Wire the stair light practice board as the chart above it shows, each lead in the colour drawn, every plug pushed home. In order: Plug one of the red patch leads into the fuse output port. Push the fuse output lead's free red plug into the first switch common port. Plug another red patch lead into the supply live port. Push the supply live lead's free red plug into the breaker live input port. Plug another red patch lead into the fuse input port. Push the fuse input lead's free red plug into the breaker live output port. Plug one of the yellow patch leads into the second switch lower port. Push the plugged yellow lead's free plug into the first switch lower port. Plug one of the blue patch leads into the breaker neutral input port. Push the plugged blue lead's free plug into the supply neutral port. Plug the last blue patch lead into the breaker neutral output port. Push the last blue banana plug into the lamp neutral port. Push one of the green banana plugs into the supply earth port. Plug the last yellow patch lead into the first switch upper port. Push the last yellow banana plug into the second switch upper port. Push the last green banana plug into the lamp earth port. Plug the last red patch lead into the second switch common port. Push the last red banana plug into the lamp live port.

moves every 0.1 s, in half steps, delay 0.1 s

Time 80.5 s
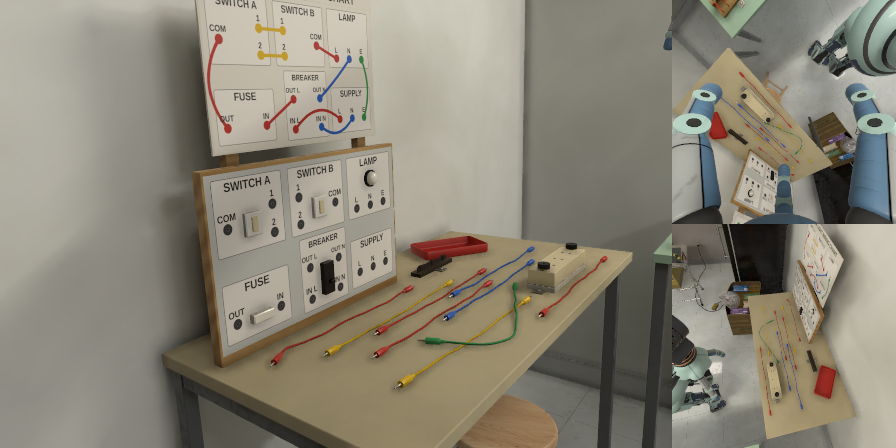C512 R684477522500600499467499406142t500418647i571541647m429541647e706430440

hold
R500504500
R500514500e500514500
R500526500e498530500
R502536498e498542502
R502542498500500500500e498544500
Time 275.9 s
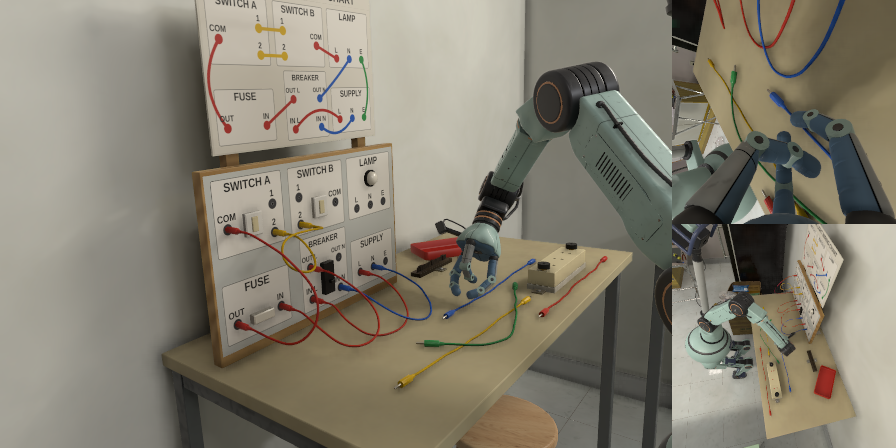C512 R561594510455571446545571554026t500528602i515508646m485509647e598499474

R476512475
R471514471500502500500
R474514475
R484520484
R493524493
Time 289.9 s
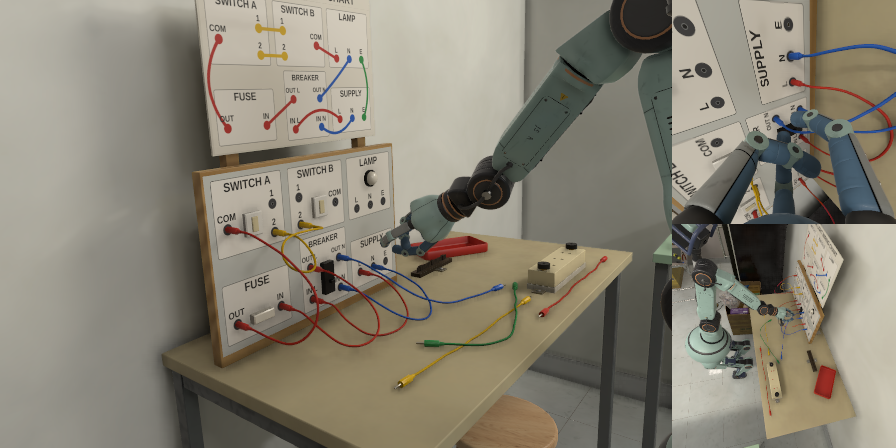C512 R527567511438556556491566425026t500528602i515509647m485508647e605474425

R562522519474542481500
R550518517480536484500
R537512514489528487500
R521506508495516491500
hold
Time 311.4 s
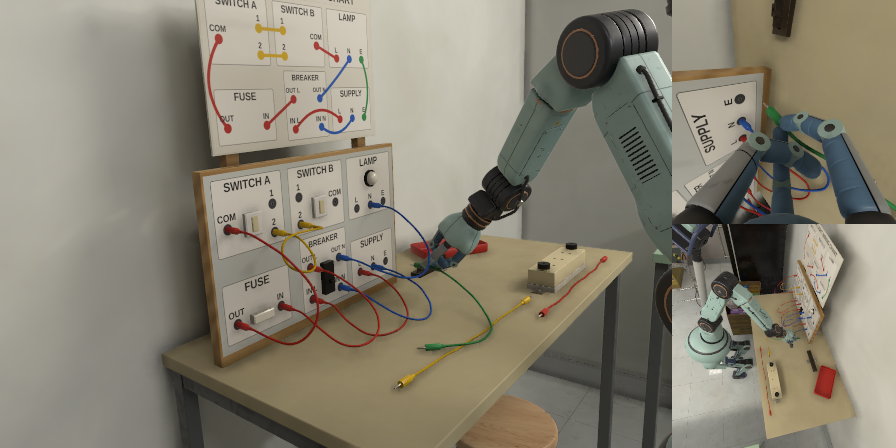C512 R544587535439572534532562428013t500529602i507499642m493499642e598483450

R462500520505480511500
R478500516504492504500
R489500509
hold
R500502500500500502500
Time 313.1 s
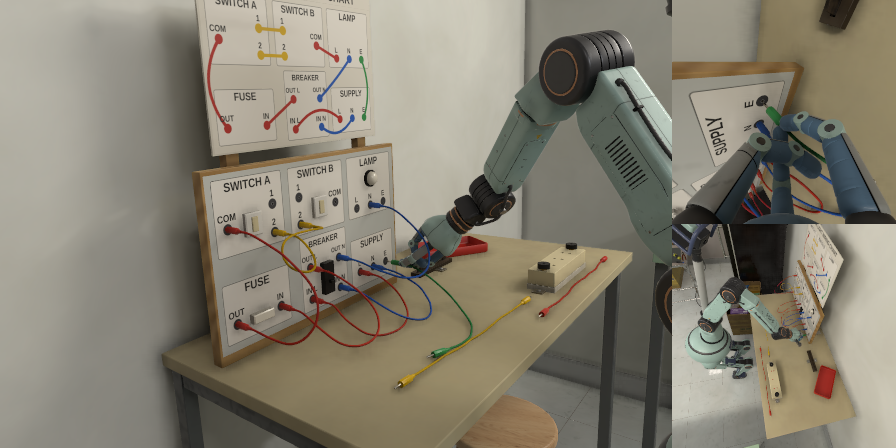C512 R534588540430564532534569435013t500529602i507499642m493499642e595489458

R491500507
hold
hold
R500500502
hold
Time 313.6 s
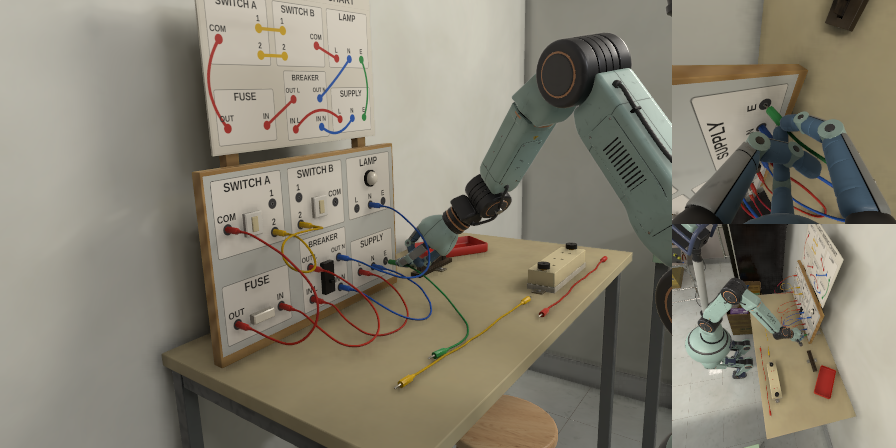C512 R533588542430564532534569435013t500529602i507500642m493500642e594489459

hold
hold
R495500506
R491498511
R487498513
R487500511
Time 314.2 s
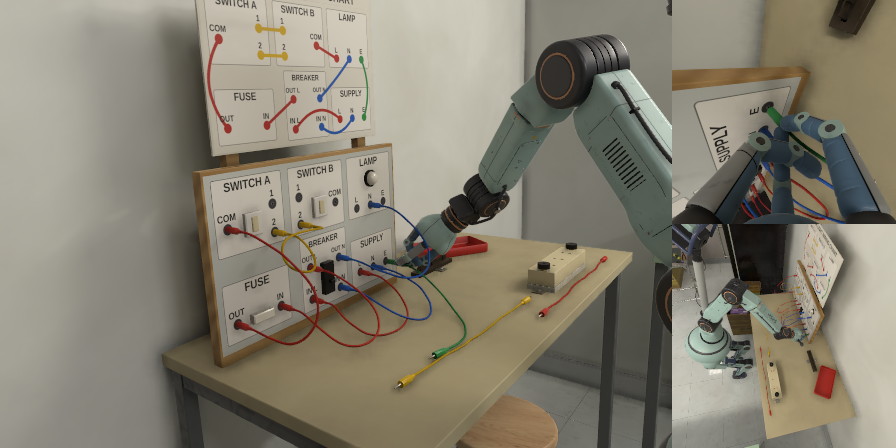C512 R532587543430564532534569435013t500529602i507500642m492501642e594490460

R487498513
R484496514
R480496516
R480500516
Rt500499498
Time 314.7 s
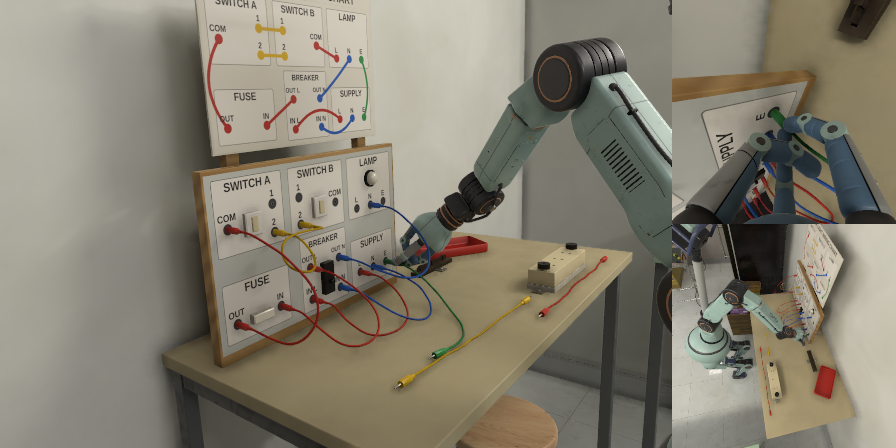C512 R530586545431565532534568435016t500528602i507505642m492506643e593491461

hold
R492506503t500499498
R498510496
R498508496m514493492
hold
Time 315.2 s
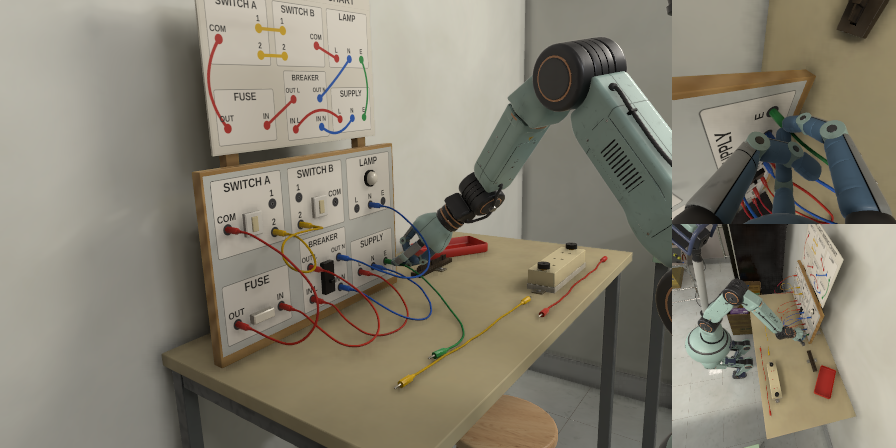C512 R530587544431565532534568435013t500528599i507502642m492503642e593491461

hold
R496502502t500501502i504503500m496503500
Ri507504499m493504499
hold
Rt500500499i507504499m493504499
Rt500499498i507505503m494504503
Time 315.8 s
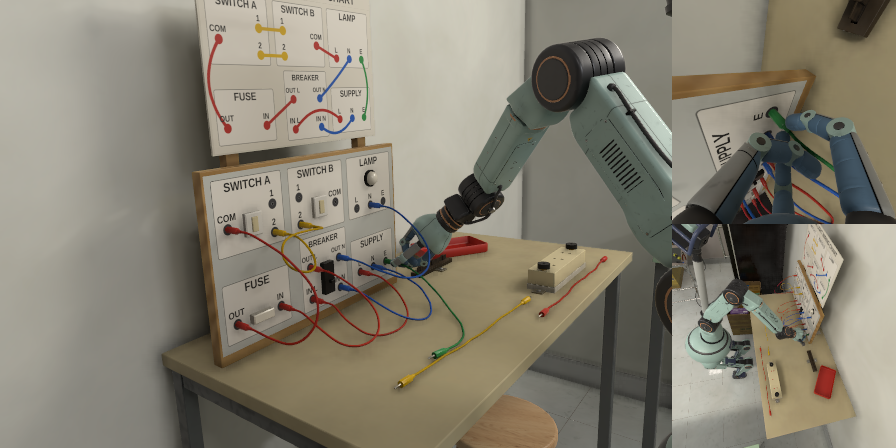C512 R530587544430564532534569435022t500528601i513505641m487506641e593491461

Ri502503504m499502504
Ri498501502m503500502
Ri497500502m503499502
Rt500500501i499500503m501500502
hold
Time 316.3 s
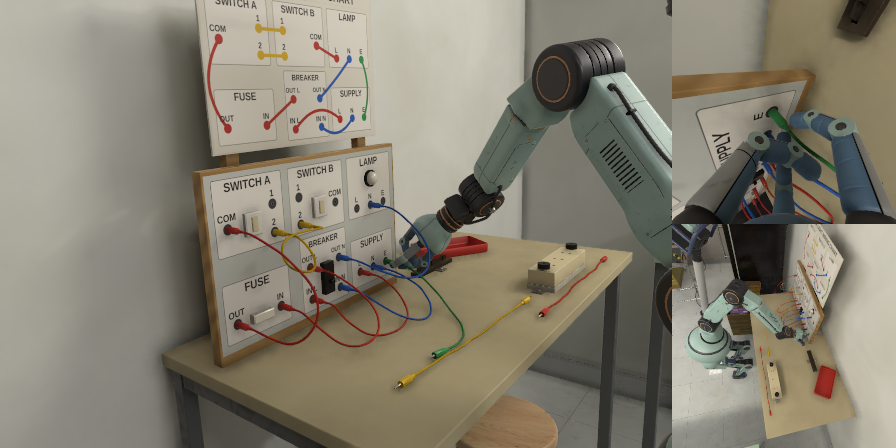C512 R530587544430564532534569435025t500527600i515508645m485508645e593491461

Rt500501502
Rt500501502
R502498500
R506488499502500500500
R513478495504502500500
R522466486506498499500
R531458477508494497500
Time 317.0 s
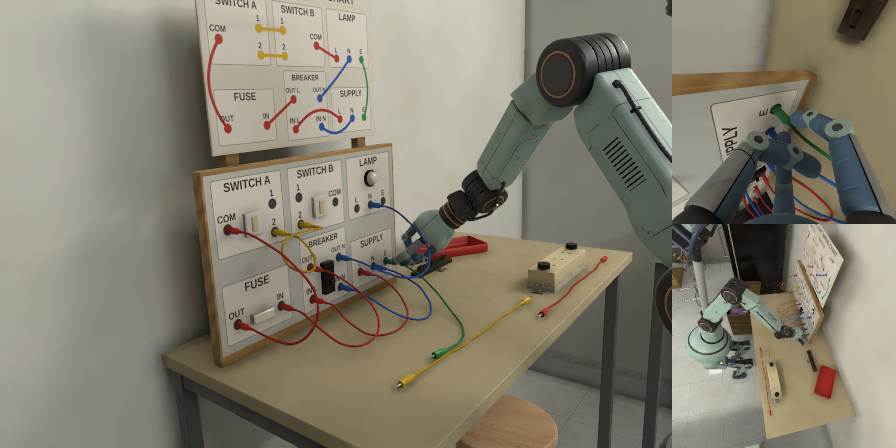C512 R532584544430563534533570437026t500529602i515508647m485509646e594489459

R536462462511492493500
R534472447509488491500
R529482437509484491500
R525488430507480491500
R522492426507478491500
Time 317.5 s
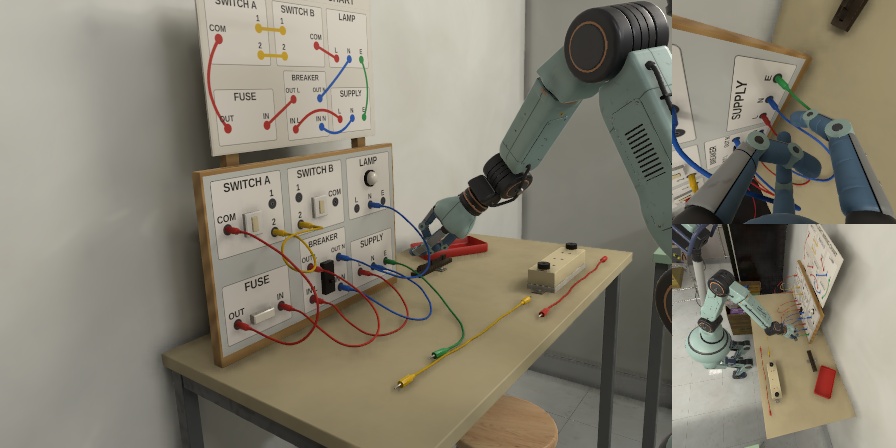C512 R541576530431565532544573448026t500529602i515508647m485509646e600481446

R520496426507478491500
R518498425509476491500
R518496425509474491500
R516498425509472491500
R516500427509474491500
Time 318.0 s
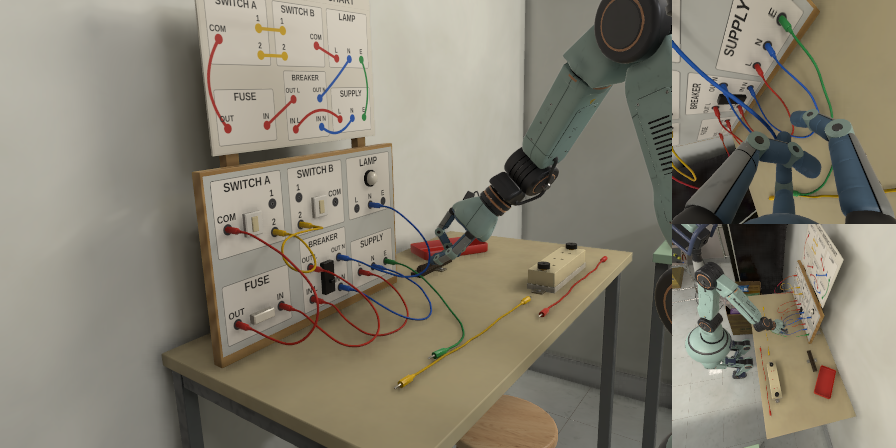C512 R546574510430568522560572466026t500529602i515508647m485509646e604476432

R514500427509472491500
R510500425509470493500
R506502424509468495500
R504504424509466495500
R497506427509466495500
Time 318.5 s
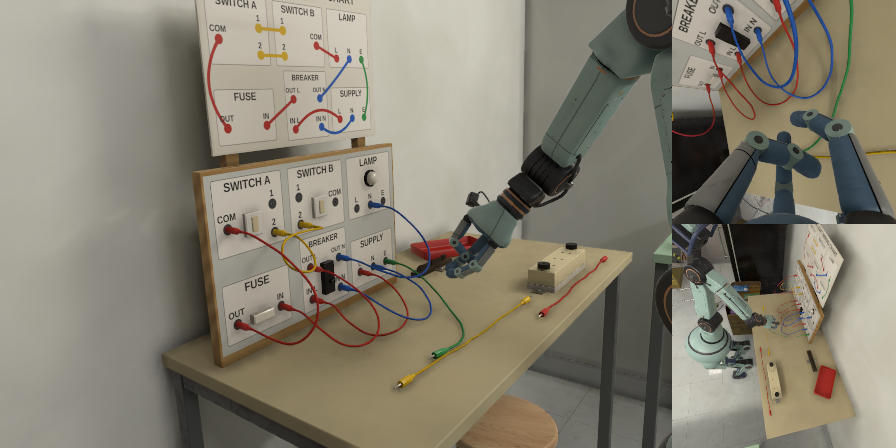C512 R549575489430571510570570491026t500529602i515508647m485509646e607473420

R492508427507462495500
R485510430504460496500
R479514429504458498500
R471518433502456500500
R462520438500454500500
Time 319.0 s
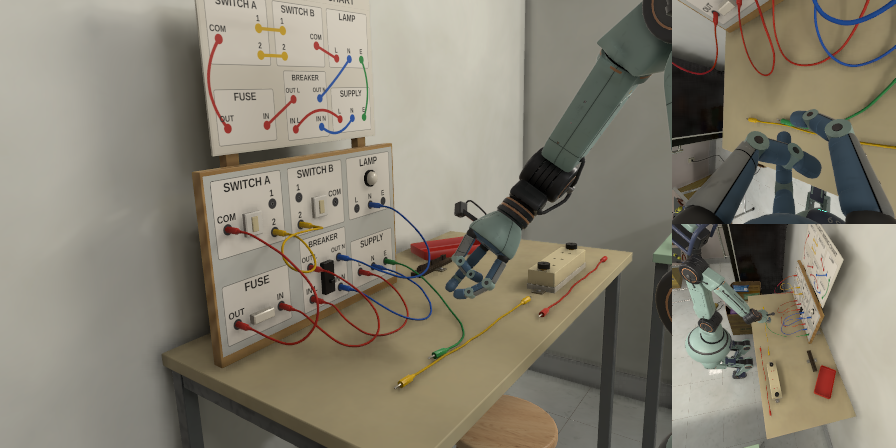C512 R546578468433573489570568522026t500529602i515508647m485509646e610472415

R455522445500454500500
R453524447498456502500
R453530449496456502500
R457534453494460501500
R467540466492470499500
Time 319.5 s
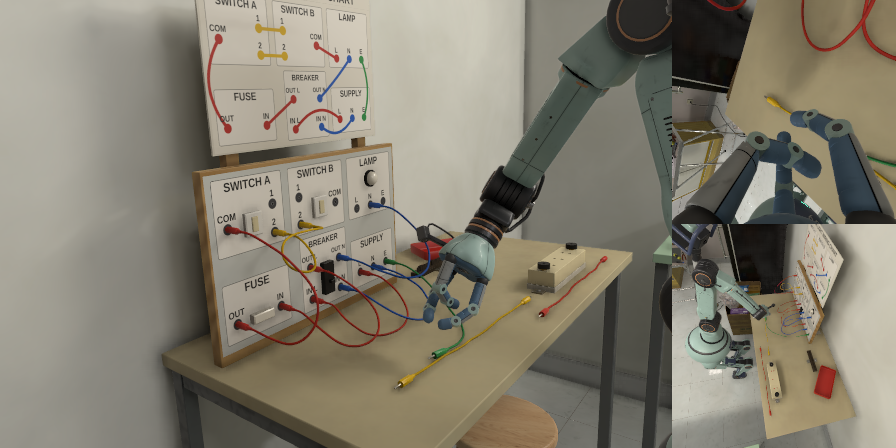C512 R534585452443572461555569548026t500529602i515508647m485509646e604474427

R478544478492478497500
R491536491494488497500
R498524498494496497500
R500512500
hold
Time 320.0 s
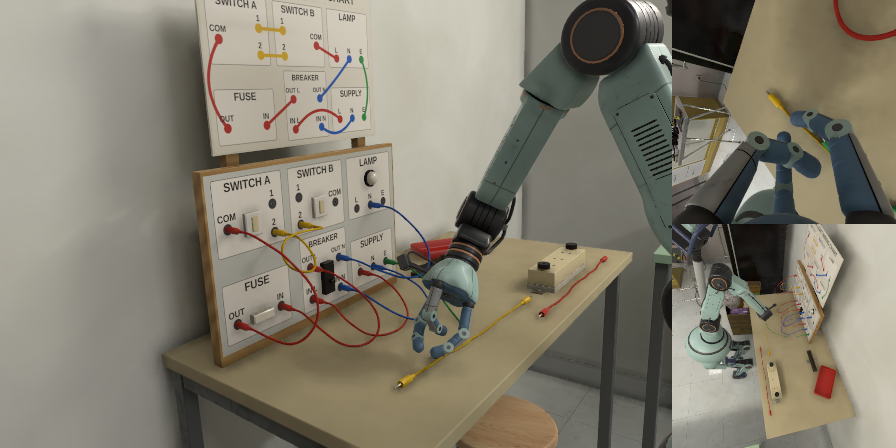C512 R531594447451571449549571551026t500528602i515508647m485509646e594480438

hold
hold
hold
R487506487
R475512473
R471514467
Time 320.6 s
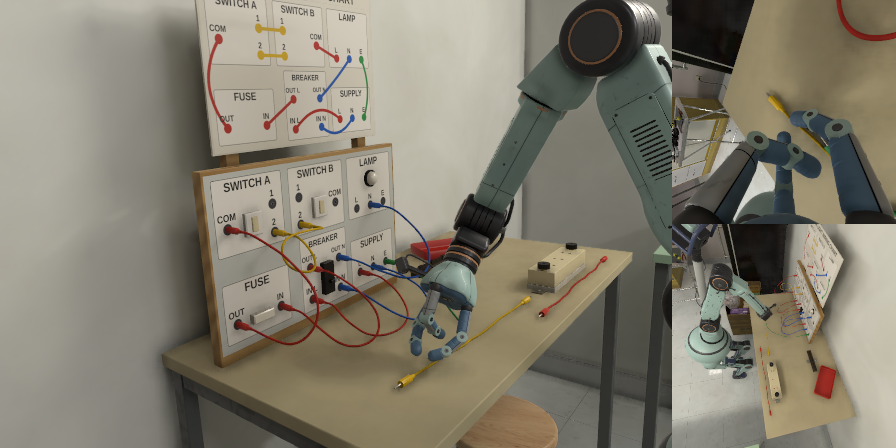C512 R529595445451571449549571551026t500529602i515508647m485509646e594480439

R473514469
R482520480
R493524491
R498524498
R500520500
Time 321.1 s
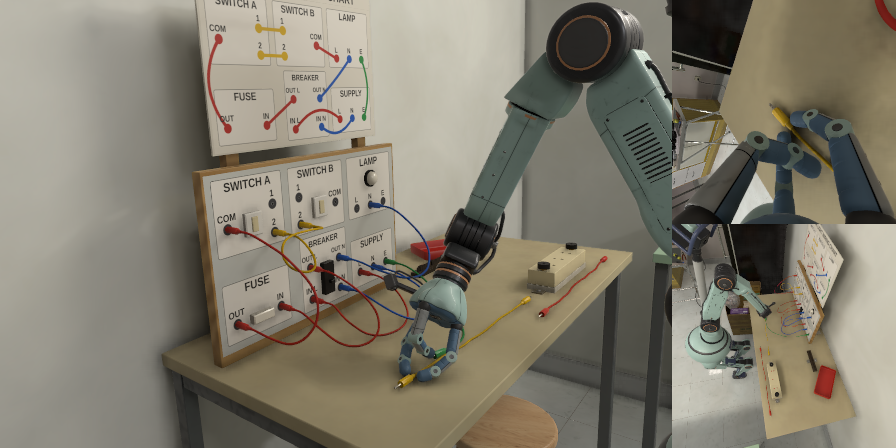C512 R524600440451571449549571551026t500529602i515507646m485508646e589482440

R500514500i500504501m500503502
Ri501509502m500509503
Ri501515503m501514504
Ri503517504m498516504
R498510498i489506500m512506500
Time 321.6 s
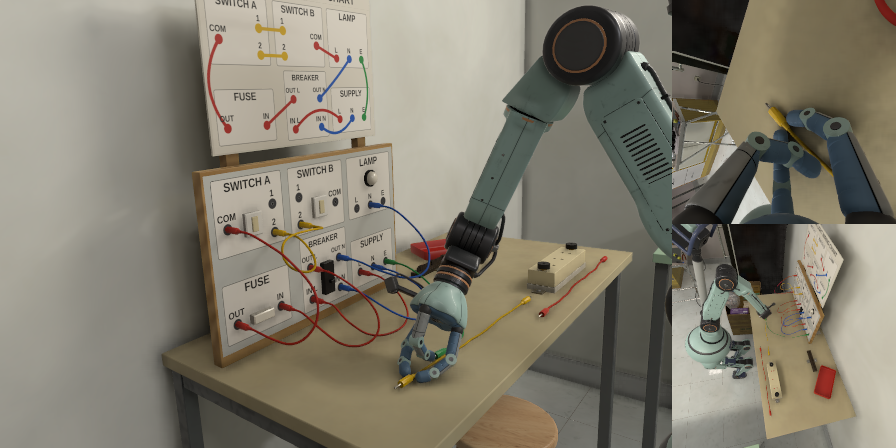C512 R524601440451571449549571551023t500528602i515504645m486504645e588483441

Rt500499498i483498491m517497491
hold
Ri492501495m508500495
Ri494504498m507502497
Ri495505500
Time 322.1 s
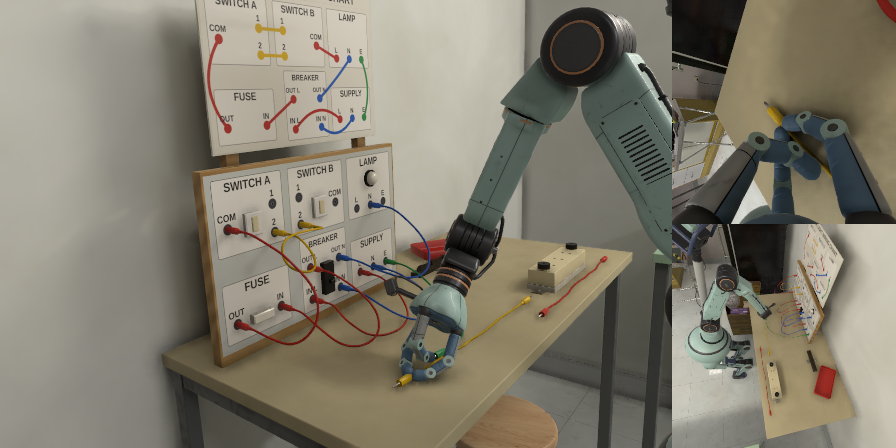C512 R524602440451571449549571551013t500528600i509502642m493501642e588483441

Rm508502497
Rt500501501i496504500
Rt500501502i497504501
Ri498504501
Rm507501497
Rt500499498i499505501
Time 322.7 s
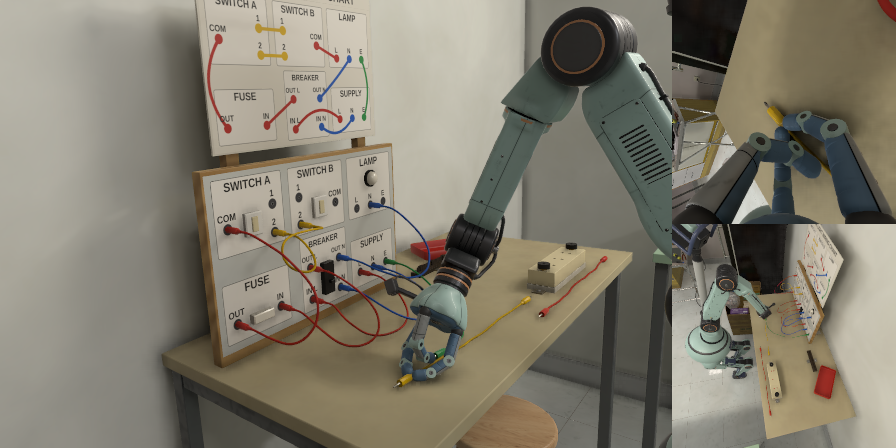C512 R524602440451571449549571551014t500528602i509502643m493502642e588483441

Ri500505501m506501497
Rt500499498i489499497m510498495
Ri485499493m515497491
hold
Rm514498492
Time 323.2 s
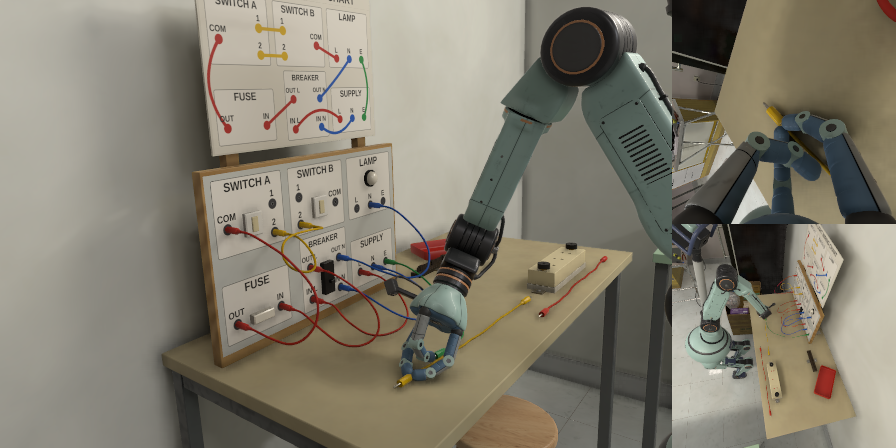C512 R524602440451571449549571551012t500527600i508501642m493500642e588483441

Rt500501501i487501494m514499493
Rt500501502
Rt500501502
hold
Rt500499498
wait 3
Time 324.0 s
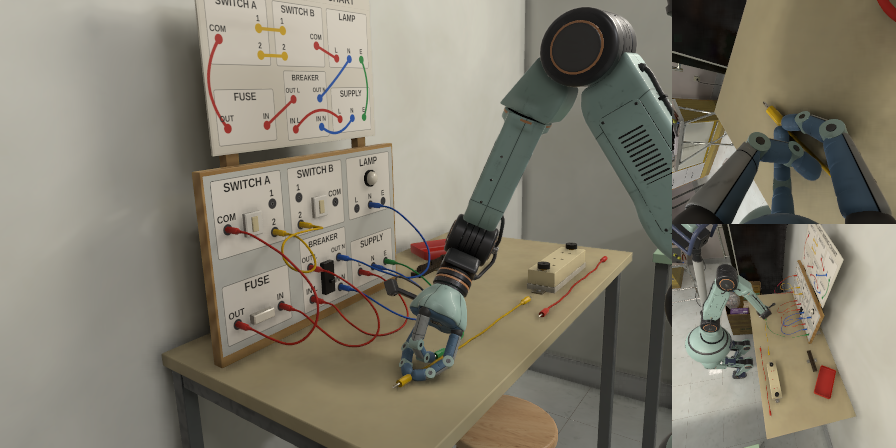C512 R524602440451571449549571551012t500528600i508501642m493500642e588483441

R500484498504502502500
R500462498509504507500
R500436498519514510500
R498418498527524513500
R496404498528530517500
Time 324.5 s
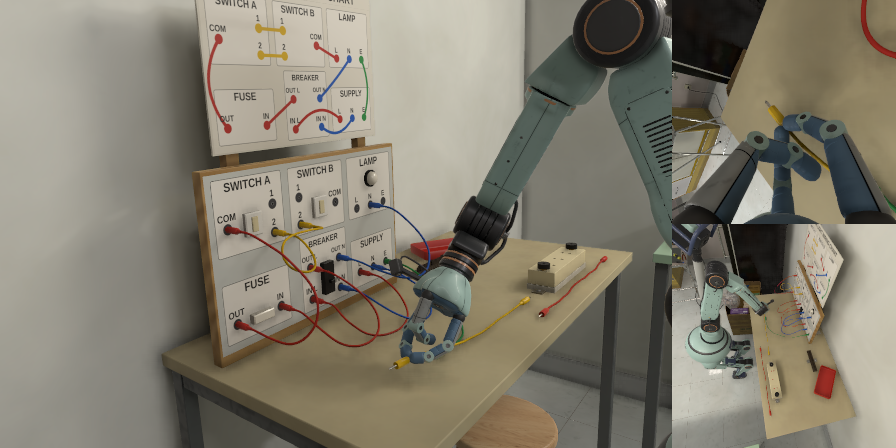C512 R524592440443572461549568554012t500527599i508503643m494501642e596478434

R494400499528534519500
R492394499526540523500
R490396501518542524500
R481396508510546523500
R470400519502548520500
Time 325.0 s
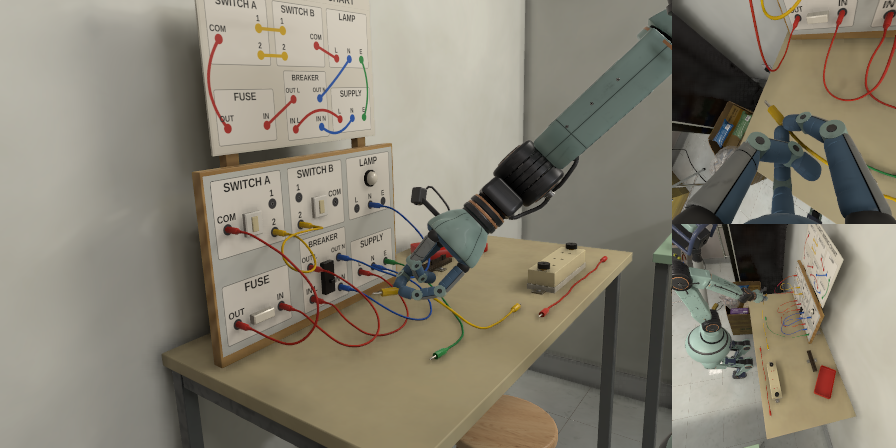C512 R521564442423564501555566550012t500527599i508503643m494501642e629472411

R456410532496550516500
R448422541491550509500
R439438546485550505500
R434452551482550500500
R432464555482552498500
